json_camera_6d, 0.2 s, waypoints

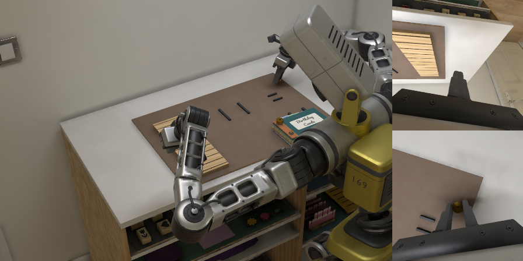R 317 -205 2183, -20 69 69, 51 -53 68, 24. L -74 53 1639, -35 39 85, -89 13 -43, 0. Base. Camera 1172, -5 -81 -59
{"right": {"position": [0.317, -0.205, 2.183], "rotation": [-0.833, -0.494, 0.250, 0.515, -0.527, 0.676], "gripper": 0.024}, "left": {"position": [-0.074, 0.053, 1.639], "rotation": [0.279, 0.910, -0.306, -0.894, 0.129, -0.430], "gripper": 0.000}, "base": [0.000, 0.000, 0.000]}

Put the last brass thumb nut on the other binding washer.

{"right": {"position": [0.316, -0.196, 2.147], "rotation": [-0.881, -0.431, 0.193, 0.425, -0.544, 0.723], "gripper": 0.014}, "left": {"position": [-0.074, 0.053, 1.638], "rotation": [0.279, 0.910, -0.306, -0.894, 0.129, -0.430], "gripper": 0.000}, "base": [0.000, 0.000, 0.000]}
